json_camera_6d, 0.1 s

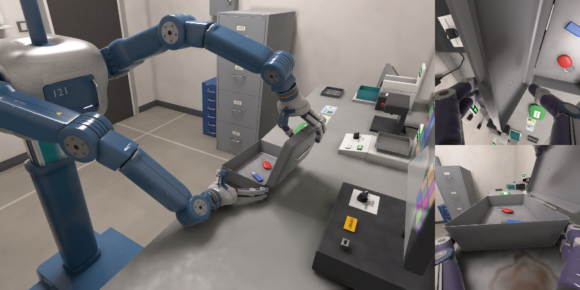R 85 115 898, 64 -25 73, 76 32 -56, 126, tips 0 -89 136, 12 90 136, -12 87 138. L 265 -28 838, 46 73 50, -70 -4 71, 70, tips 0 44 144, 12 -43 145, -12 -43 145. Camera 556, 1 -88 -48
{"right": {"position": [0.085, 0.115, 0.898], "rotation": [0.093, -0.914, -0.395, 0.763, 0.321, -0.562], "gripper": 0.126, "thumb": [0.000, -0.089, 0.136], "index": [0.012, 0.090, 0.136], "middle": [-0.012, 0.087, 0.138]}, "left": {"position": [0.265, -0.028, 0.838], "rotation": [-0.540, 0.682, -0.493, -0.704, -0.044, 0.709], "gripper": 0.070, "thumb": [0.000, 0.044, 0.144], "index": [0.012, -0.043, 0.145], "middle": [-0.012, -0.043, 0.145]}}

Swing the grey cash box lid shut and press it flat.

{"right": {"position": [0.084, 0.115, 0.899], "rotation": [0.092, -0.914, -0.395, 0.764, 0.319, -0.561], "gripper": 0.126, "thumb": [0.000, -0.087, 0.138], "index": [0.012, 0.086, 0.139], "middle": [-0.012, 0.086, 0.139]}, "left": {"position": [0.261, -0.035, 0.839], "rotation": [-0.522, 0.691, -0.501, -0.710, -0.026, 0.704], "gripper": 0.060, "thumb": [0.000, 0.038, 0.141], "index": [0.012, -0.038, 0.142], "middle": [-0.012, -0.038, 0.142]}}
